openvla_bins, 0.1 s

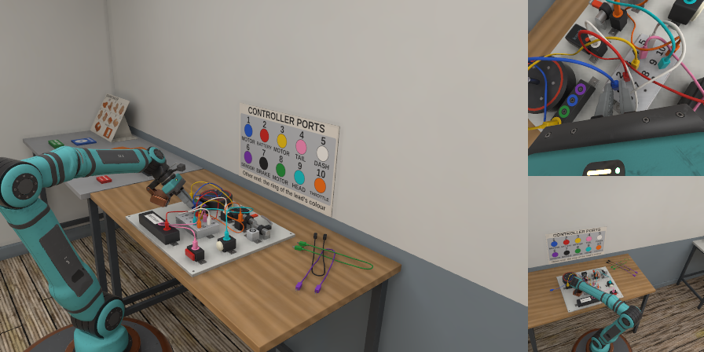R -284 108 1585, 64 74 20, -9 33 -94, 12. Base. Camera 725, 3 -94 -33

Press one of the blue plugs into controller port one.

127 130 129 130 127 130 0 128 128 128
